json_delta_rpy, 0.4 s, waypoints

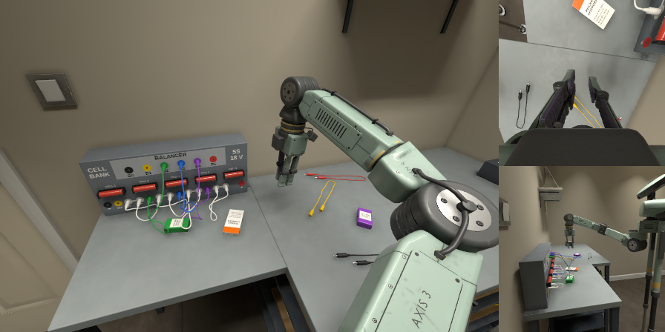R 760 66 163, -6 7 -100, 78 62 0, 23. Base. Camera 242 24 519, 82 23 -53, 27 -96 0

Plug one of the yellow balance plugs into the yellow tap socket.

{"arm": {"position": {"x": 42.7, "y": -87.5, "z": -58.1}, "rotation": {"roll": -0.2, "pitch": -0.4, "yaw": 28.6}, "grip": 0.32}}
